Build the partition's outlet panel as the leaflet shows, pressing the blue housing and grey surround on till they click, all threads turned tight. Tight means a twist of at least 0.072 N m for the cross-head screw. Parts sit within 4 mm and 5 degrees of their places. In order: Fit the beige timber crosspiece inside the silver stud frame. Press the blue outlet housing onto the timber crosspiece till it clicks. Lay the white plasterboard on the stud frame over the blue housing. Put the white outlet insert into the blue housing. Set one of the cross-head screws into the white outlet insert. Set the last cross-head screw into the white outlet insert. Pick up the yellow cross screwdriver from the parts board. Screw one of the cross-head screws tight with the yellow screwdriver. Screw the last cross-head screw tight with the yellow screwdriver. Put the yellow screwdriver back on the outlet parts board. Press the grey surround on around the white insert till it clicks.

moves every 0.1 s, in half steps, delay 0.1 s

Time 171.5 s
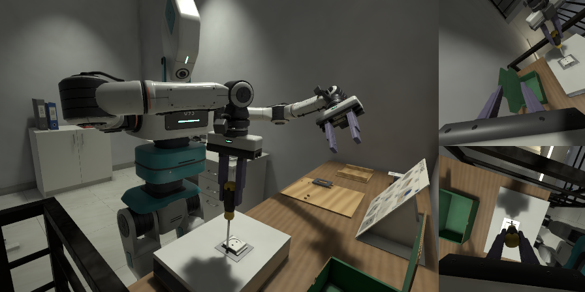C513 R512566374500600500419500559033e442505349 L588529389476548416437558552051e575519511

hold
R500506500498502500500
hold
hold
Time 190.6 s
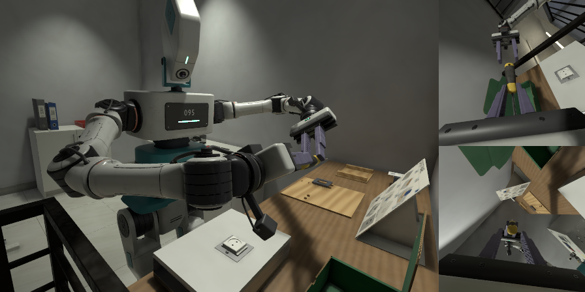C513 R547534361568511572437558551051e435539348 L565538380475548416437558552026e574507512

hold
L500500500
R500500500
hold
hold
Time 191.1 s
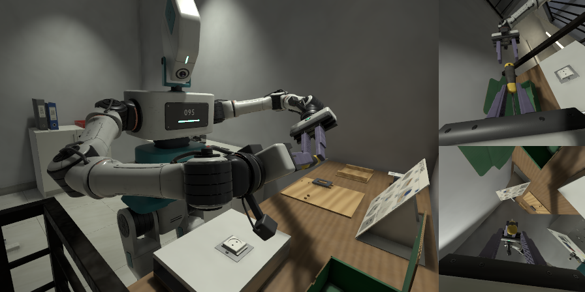C513 R547534361568511572437558551051e435539348 L565538380475548416437558552026e573503512

R492498500489494503500 L508508518501488502500
R483498502478488507500 L515516539503476503500e487462544
R479494503471486508500 L519518556503468505500e479448555
R477494503469484509500 L522522561505464505500e473442553
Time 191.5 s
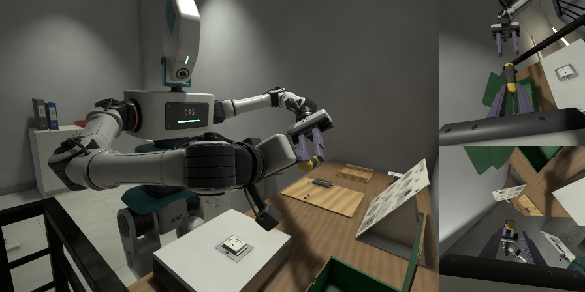C513 R544534361564521574432561541051e436535347 L567540386485549414430557544026e572499517

R477494501469484509500 L523524559505464505500e466432539
R482496500474488506500 L520518544505472505500e467432519
R484498498481492504500 L515516532505480505500e475454508
R488500499485492503500 L514516526503484505500e487480511
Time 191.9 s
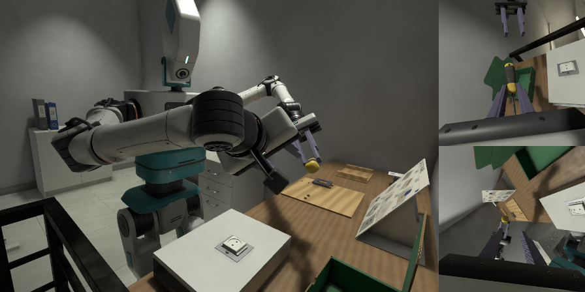C513 R540533362554540574426564520051e439526347 L572544397503551414420553528026e565485525

R490498500485492501500 L515516524501484504500e499510520
R489498502485492503500 L517512525501484504500e509536529
R487498501485494503500 L517512525501484502500
R484496498479490501500 L523518532501478504500
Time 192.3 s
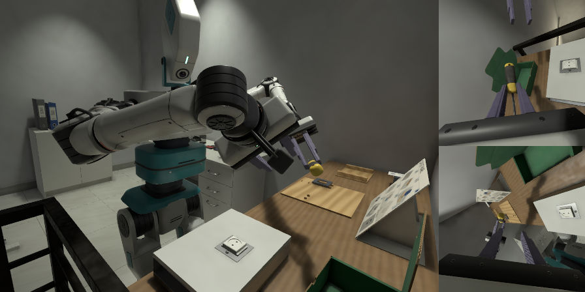C513 R537532361549549572424565508051e440522347 L575548403512552415415550518026e565487530

R470496495465482502500 L545534554502462509500e513584550
R460494494454478501500 L565546571502448511500e510596554
R457492492451476500500 L576550576500444510500e502578542
R454492487449476498500 L580550571500444510500e499546520
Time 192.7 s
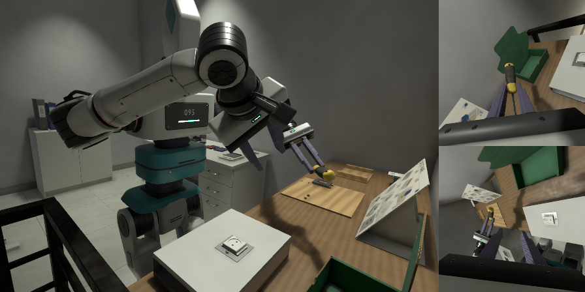C513 R530531360540568561425562480051e440515347 L586556416534554424411544491026e567503540

R454492485450476496500 L581554565500444510500e502528507
R454490485450476492500 L583556563498444510500e506520493
R454486485451476490500 L586558562496444509500e509514488
R454482485451474488500 L583556563496444509500e511512482
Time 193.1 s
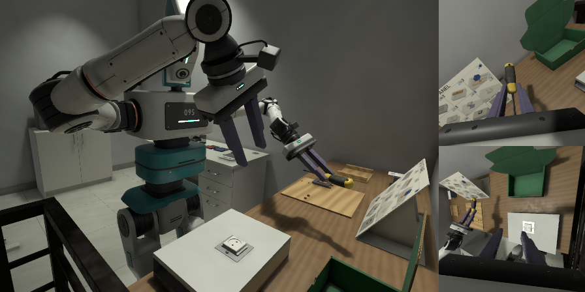C513 R520529357535586537435551444051e433507346 L605568430559557443419537453026e567512542

R455474483452474486500 L580556569494444509500e510514484
R455468483452476484500 L576556578494444509500e508516485
R455462483453476480500 L567556588492446508500e504514493
R453456482456476479500 L557554598492446508500
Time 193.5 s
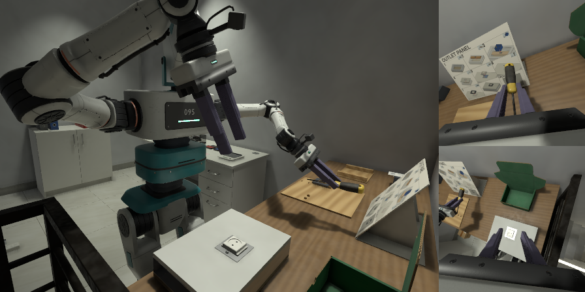C513 R510523353541591510453530417051e421504345 L623581447574560469444528422026e569515539

R451448482456476477500 L546548608490444506500
R452446484460476478500 L534544615491444504500
R458450488468480480500 L523540619491446502500
R465458490477486484500 L514538621491446502500e493508521
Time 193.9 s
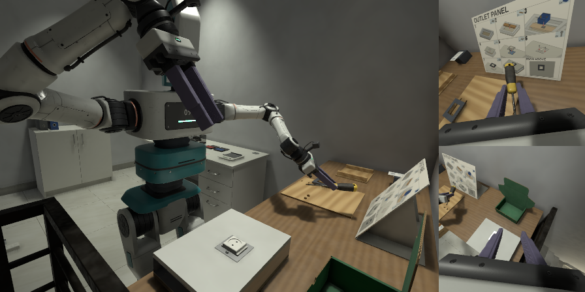C513 R499512350556582490473507404051e406504345 L632592471579562497481520404026e569519540

R477472492488492491500 L505534623489446502500e489506522
R489486495495496497500 L499530625489446502500e485508529
R496496499498498500500 L490528625490448500500e482510531
L484524624490450498500e482506533
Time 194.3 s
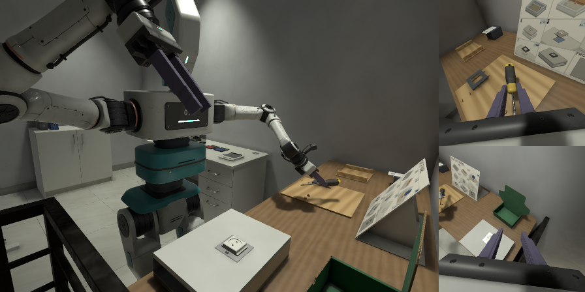C513 R495507348562577486478500402051e398505346 L633599499573564524521512403026e566521546

L478524624492450498500
L479526622492450498500
L475534620493450496500
L479540606493454494500
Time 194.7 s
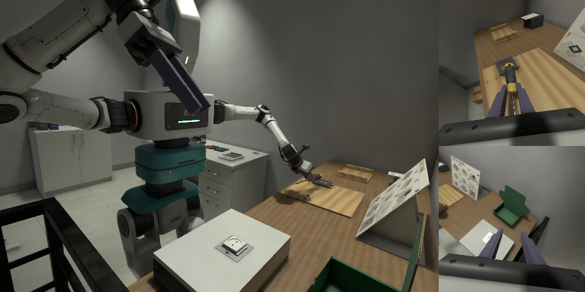C513 R495507348562577486478500402051e398505346 L628605527561565546557504418026e561523554

L483546578495466497500
L489544547496478499500
L495532519
L499518506
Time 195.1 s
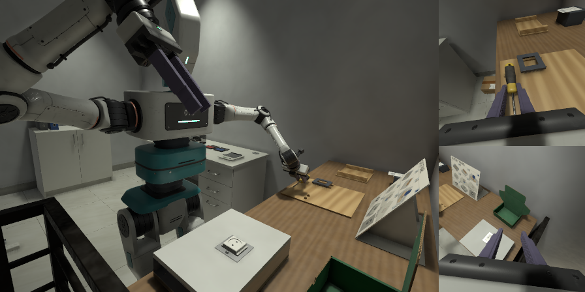C513 R495507348562577486478500402051e398505346 L625615542551565556574500433026e560524555

R500500500
L498502500
hold
L500500500
hold
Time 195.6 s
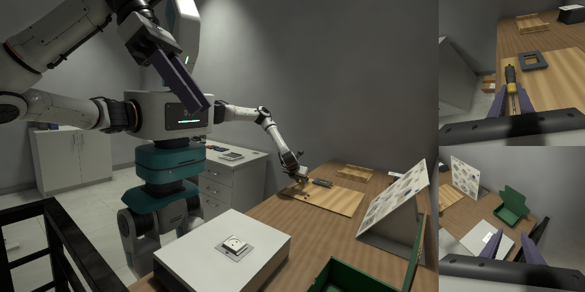C513 R495507348562577486478500402051e398505346 L625616542551565556574500433026e561525554

hold
L500502500
L500506500
L500510500
L500510500
hold
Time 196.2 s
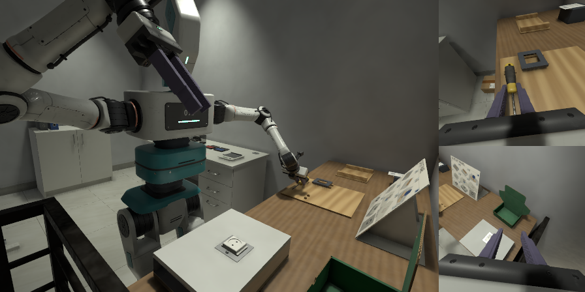C513 R495507348562577486478500402051e398505346 L625618542551565556574500433026e561525554

hold
L500504500500500500500
hold
hold
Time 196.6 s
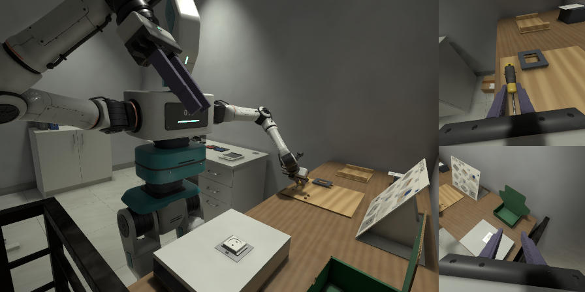C513 R495507348562577486478500402051e398505346 L625618542551565557574500433026e561525553

L500504500500500500520
hold
hold
hold
hold
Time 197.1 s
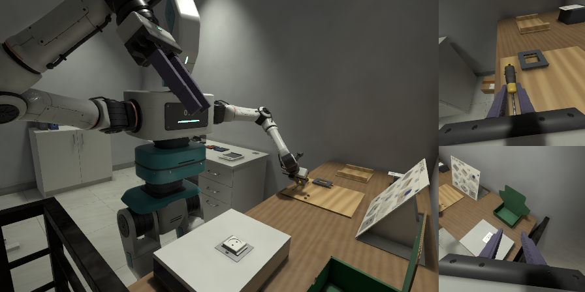C513 R495507348562577486478500402051e398505346 L625618542551564557574500433035e562525553

hold
hold
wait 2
L500472500
L504444499498500501540
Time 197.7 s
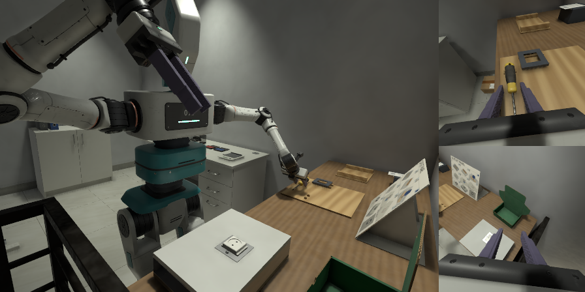C513 R495507348562577486478500402051e398505346 L625618542551565557574500433046e562526553

L531432499498500501540
L563434497497498503540
L592462493495498505540e526488469
L612492496492498506527
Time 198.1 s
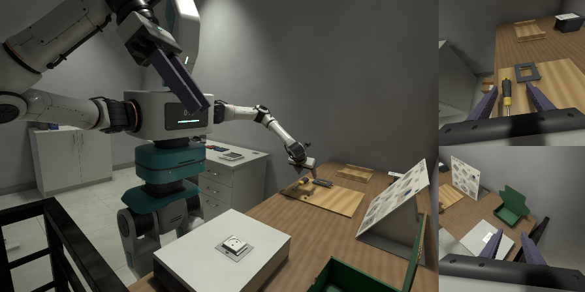C513 R495507348562577486478500402051e398505346 L634604541549567555575500433089e559523557

L613504509492498508500
L599510524490498508500
L564516540490498506500
L532520545491500504500
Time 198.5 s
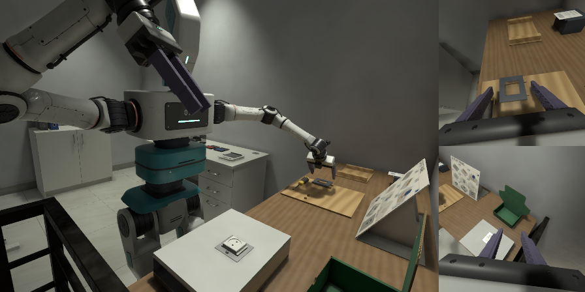C513 R495507348562577486478500402051e398505346 L657605545543574551576500435105e567523543

L513522532495500503500
L503520511
L500512498
hold
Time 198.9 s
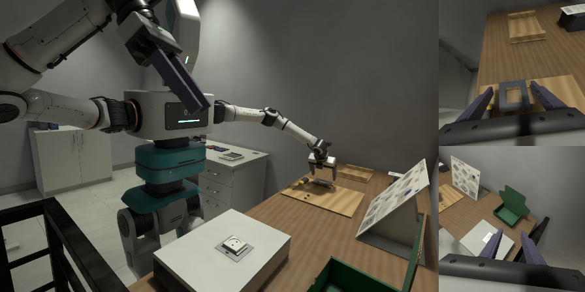C513 R495507348562577486478500402051e398505346 L660610550541577549576500435105e568525541

L500500502
hold
hold
hold
L499512498500502500500
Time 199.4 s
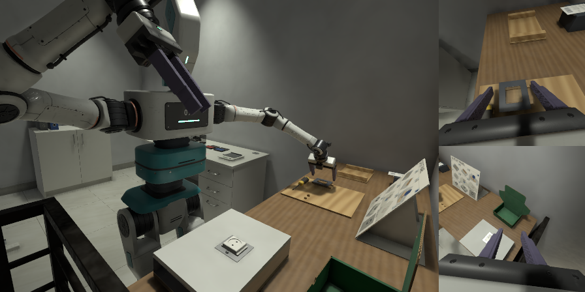C513 R495507348562577486478500402051e398505346 L660610550542576549576500435105e568525541

L499522498498504500500
L499524498
L498520500
L500516500
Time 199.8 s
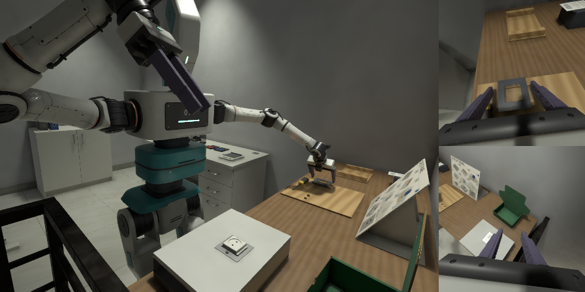C513 R495507348562577486478500402051e398505346 L659613550543577548575499434105e568526541

L500514500
L500510498
L500504500
hold
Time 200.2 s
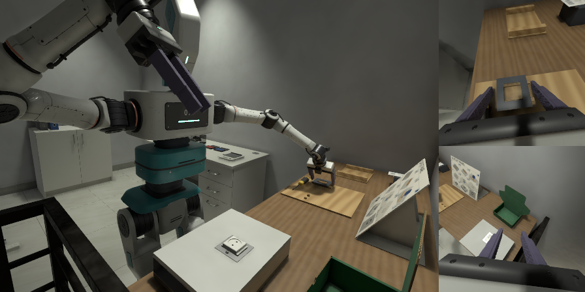C513 R495507348562577486478500402051e398505346 L659616550543577548575499434105e569528539

L500500502502500500460
L500500500502500500460
L500500500500500500460
hold
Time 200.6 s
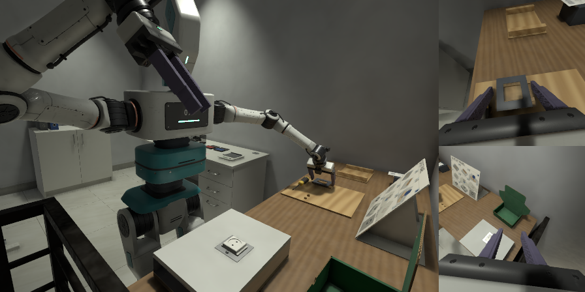C513 R495507348562577486478500402051e398505346 L659617550543576549575500434105e569528539

L500500500500500500460
L500500500500500500490
L500500500500500500490
L500500500500500500490
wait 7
L500474500
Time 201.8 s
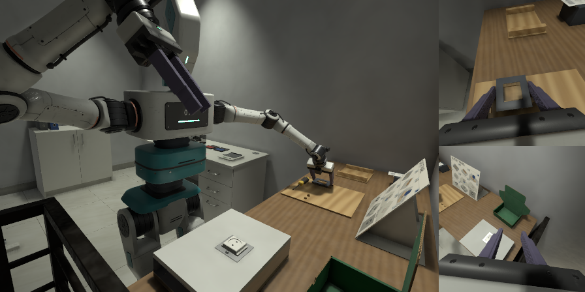C513 R495507348562577486478500402051e398505346 L659617550543576548575500434088e569528539

L500450492500504500500
L493452451500518500500
L485468410500532500500
L480490386500538500500
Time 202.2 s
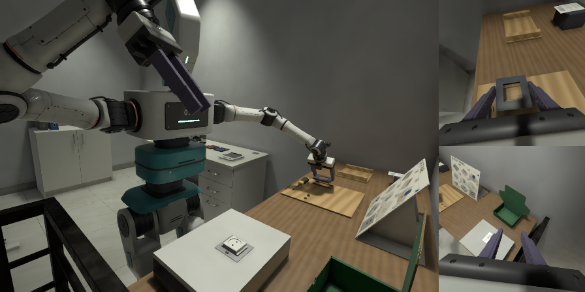C513 R495507348562577486478500402051e398505346 L659609545546576546571500429088e567524544

L478506379500540502500e502492499
L474514377500542502500e507492489
L470512376500542500500
L464508378498542500500
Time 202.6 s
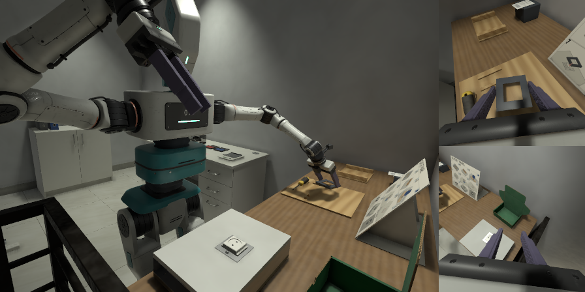C513 R495507348562577486478500402051e398505346 L654609519557577530546500411088e567522545

L459506379498542500500
L452502382500544502500
L448498383500544502500
L443494385500544500500e508494485
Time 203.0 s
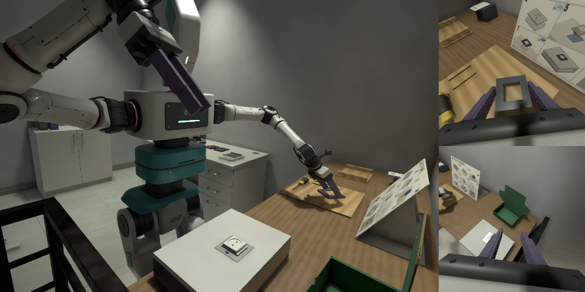C513 R495507348562577486478500402051e398505346 L644610492564577510515500401088e568523542

L438492388500546500500e508488483
L434486391498546501500
L426484396498546501500
L421480401500548500500
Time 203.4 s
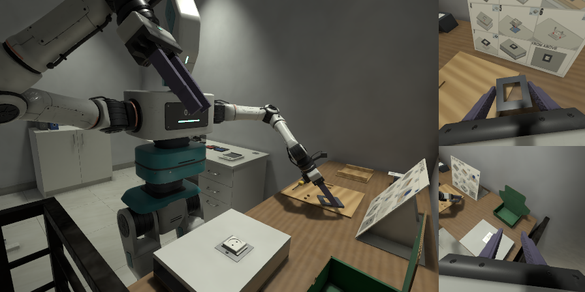C513 R495507348562577486478500402051e398505346 L631608467563577487480500402088e569521539

L418476404500548500500
Re500500500 L413472407500548500500e505486487
L408472412500550502500e505484487
L406472413500550502500e506486485
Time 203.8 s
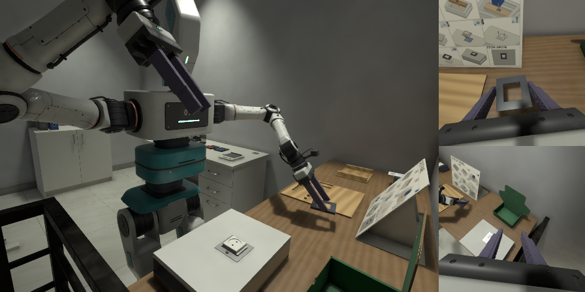C513 R495507348562577486478500402051e398505346 L612602445554576466446501416088e570520537

L405474417500550502500e508482477
L403476417500550500500e510486467
L400478418500552500500e510486459
L398480420500552502500e511480455
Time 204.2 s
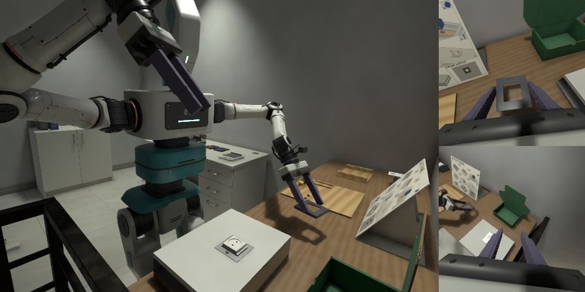C513 R495507348562577486478500402051e398505346 L591597426537577448418500443088e572517531

L397482424500552502500e509478445
L397484426498554500500e507474436
L396486428500554500500e505470429
L394486429500554502500e500468422
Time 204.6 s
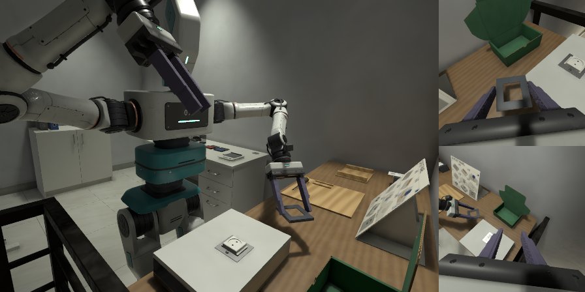C513 R495507348562577486478500402051e398505346 L568593409513577437402500480088e574512519

L391490431500556502500e494470412
L391492432500556500500e491474411
L390492434500556500500
L392498437498558500500
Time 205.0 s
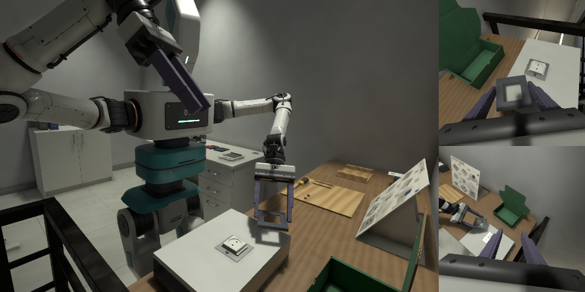C513 R495507348562577486478500402051e398505346 L544590393486577438402500522088e573505500

L394506444498556501500
L412514454500548502500
L436522468500536500500
L463524483498520500500
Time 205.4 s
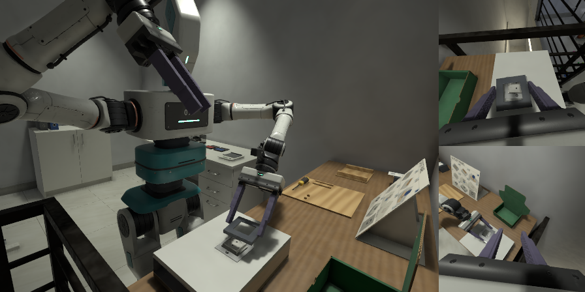C513 R495507348562577486478500402051e398505346 L521591381462577449419499559088e570515482

L487518493
L499508498
L502504500
hold
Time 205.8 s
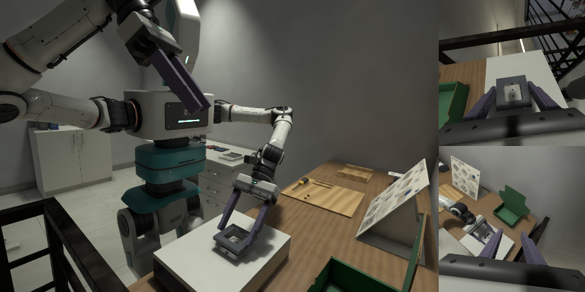C513 R495507348562577486478500402051e398505346 L516595378457577452425500566088e569520478

hold
hold
L500502500
L499506498
L499508498
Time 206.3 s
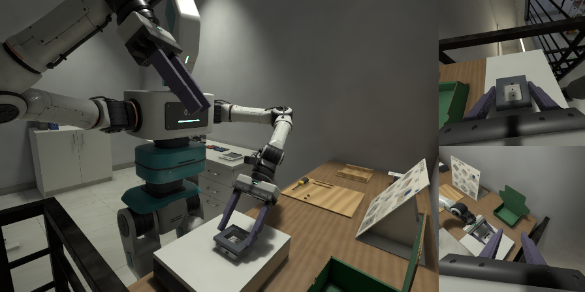C513 R495507348562577486478500402051e398505346 L516596378458577452425500566088e569520478

L500508500500498500500
L500506502
L500504502
L500506500
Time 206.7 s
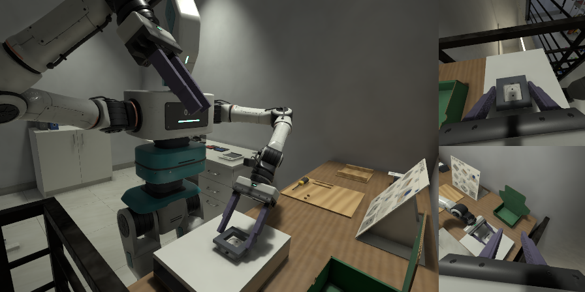C513 R495507348562577486478500402051e398505346 L516597378458577451424500565088e568521478

L500506500
L500506500
L500506500
L500506500
